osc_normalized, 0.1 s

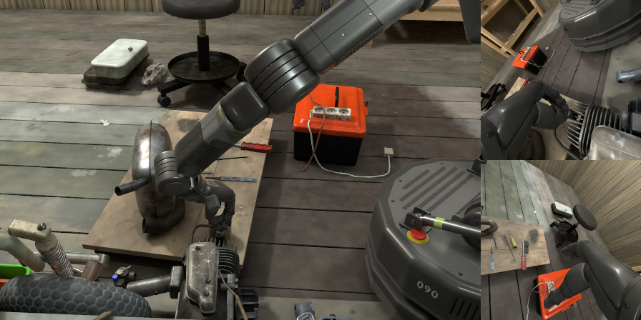R 604 6 603, 0 0 -100, 100 0 0, 96, tips 15 -12 123, 21 106 124, 4 106 125, -13 107 122, -28 104 102. L 407 498 245, 0 -1 -100, -4 100 -1, 1, tips 16 -38 124, 24 -52 125, 6 -56 126, -10 -43 56, -22 -42 51. Camera -199 960 965, 62 -53 -58, -65 -76 0

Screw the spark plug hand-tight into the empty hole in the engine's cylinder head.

[0.000, 0.000, 0.000, 0.000, 0.000, 0.000, -1.00, 0.000, 0.000, 0.000, 0.000, 0.000, 0.000, 0.000, 0.000, 0.000, 0.000, 0.000, 0.000, 0.000, 0.000, 0.000, 0.002, -0.002, 0.003, 0.001, -0.001, 0.099, 0.97, 0.006, 0.019, 0.006, -0.002, -0.006, 0.003, 0.000, -0.016, 0.006, 0.000, 0.000, 0.000, 0.000, 0.000, 0.000]
